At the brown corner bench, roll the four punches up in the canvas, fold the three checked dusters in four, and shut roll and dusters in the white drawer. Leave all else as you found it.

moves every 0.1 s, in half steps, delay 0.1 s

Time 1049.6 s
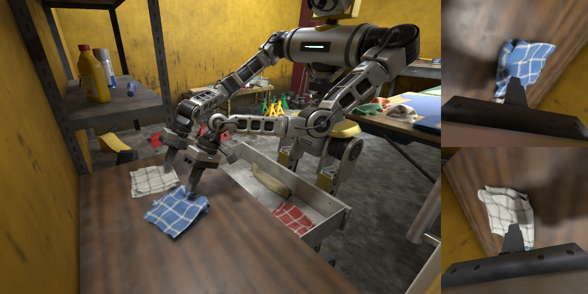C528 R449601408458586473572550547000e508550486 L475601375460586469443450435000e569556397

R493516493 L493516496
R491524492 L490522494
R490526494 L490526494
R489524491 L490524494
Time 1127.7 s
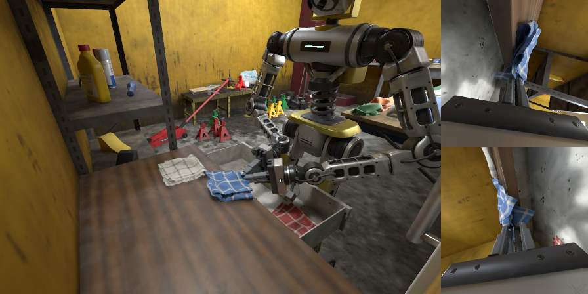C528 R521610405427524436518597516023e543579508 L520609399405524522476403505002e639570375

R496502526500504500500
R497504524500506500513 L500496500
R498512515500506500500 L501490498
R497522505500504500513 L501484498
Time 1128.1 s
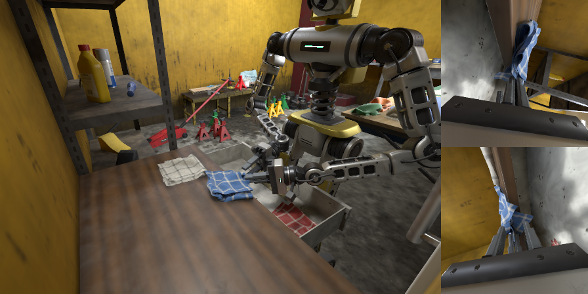C528 R520611410425524439519597516037e544579511 L520609399406524522477403506002e639570374

R494530499500504500500 L499480497
R492534498500504500505 L499476497
R491524495500504500500 L499480497
R489512491 L500488500
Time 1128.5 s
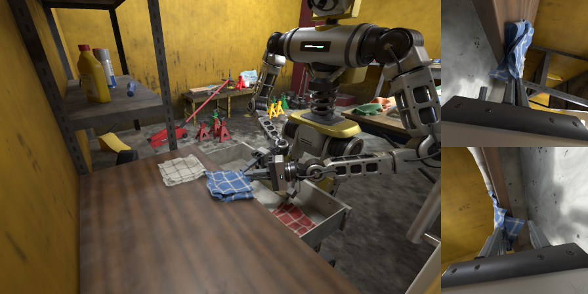C528 R519616410423524441519597515055e545579508 L520605399406524522477403506002e640569373

R482504484501502498500e489498479 L498494499
R476502481501502498500 L498496499
R479500480500502500500
R485502486
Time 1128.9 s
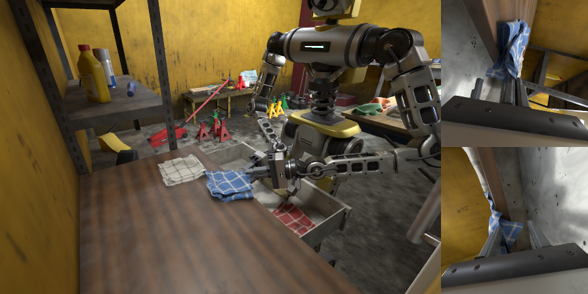C528 R515618406422525443520597515055e544579503 L520603399406524522477403506002e640569372

R491500492
hold
hold
hold
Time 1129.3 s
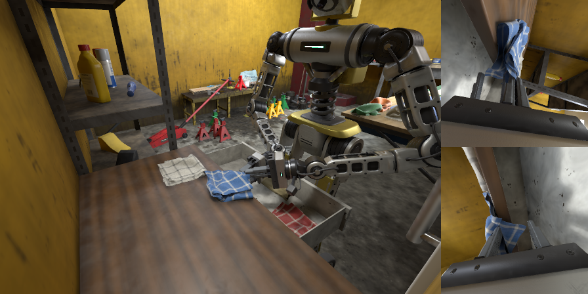C528 R513618405422525443520597515055e543579502 L520603399406524522477403506002e640569372

R497500501
R495498501500500500494
R498494503
R504494505500502500490
R509494508
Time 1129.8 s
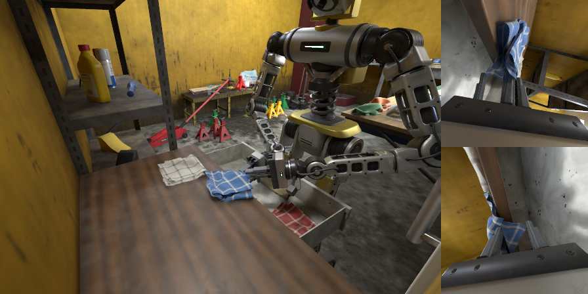C528 R513617405422524443520597515044e543579503 L520603399406524522477403506002e640569372

R510494506500500500493
R510494506
R510494506500500500490
R509492505500500500489
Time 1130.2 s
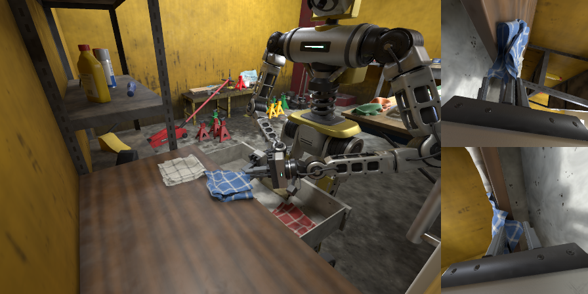C528 R515616407421525443520597515027e544579505 L520603399406524522477403506002e640569372

R505490503500500500492
R502488501
R500486500499500502497
R498490499
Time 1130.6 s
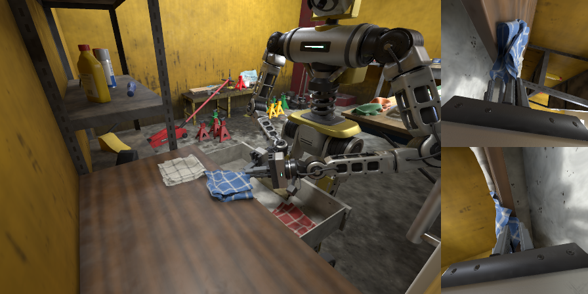C528 R516614407421525443520597515016e544579506 L520603399406524522477403506002e640569372

R497494498
R498496499
R500498500
hold
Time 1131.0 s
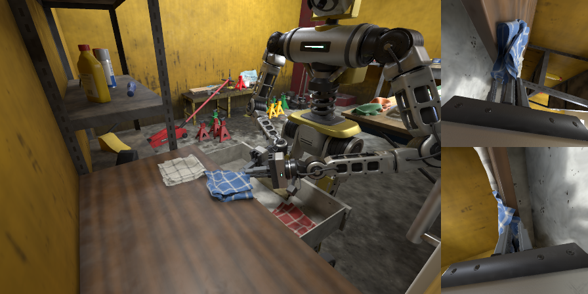C528 R516612407421524443519597514016e544579506 L520603399406524522477403506002e640569372

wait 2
R502502501
R502504504499500497500
R504504505499500497496
R505504503
R505506503500500500496
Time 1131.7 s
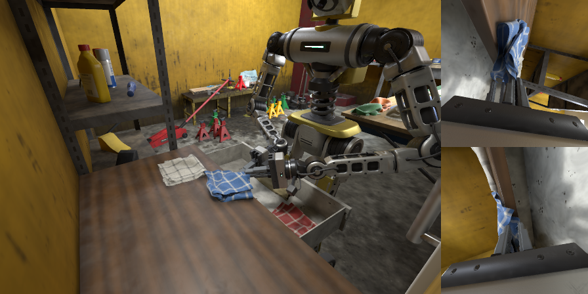C528 R516613408422525443520597514012e544579507 L520603399406524522477403506002e640569372

R503506502
R503506502500500500495
hold
R502502501
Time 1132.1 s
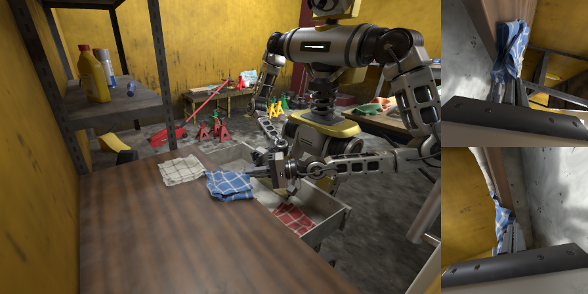C528 R517614408422525443520597514001e545579507 L520603399406524522477403506002e640569372

hold
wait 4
R502500501
R506498501500498500500 L499502502
R510496504 L500504504
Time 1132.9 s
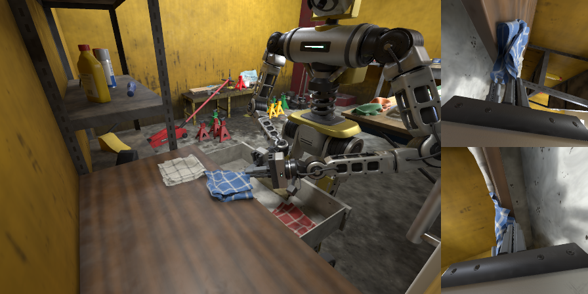C528 R517614408422525443520597514001e545579507 L520603399406524522477403506002e640569372

R510496504 L500504504
R510496504501498503500 L500504504501498498500
R511496502 L500506504
R511496502500498500500 L499506506
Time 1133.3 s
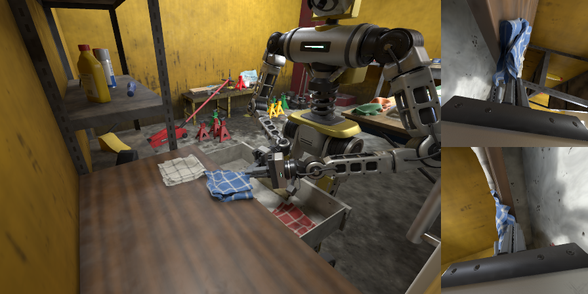C528 R520613409422524442519597515001e545579508 L520604400406524522476403505002e640570374

R512494500 L497508505
R510496499500498500500 L497510505
R508498498 L500510504500498500500
R508498498500498500500 L499510506
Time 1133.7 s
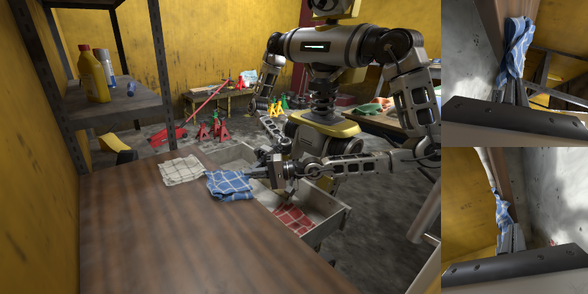C528 R522612409423524441519597515001e546579509 L519606401405524521476403505002e639571376

R508496498 L499510506500498500500
R505498499 L497508505
R504498498 L498506503
hold
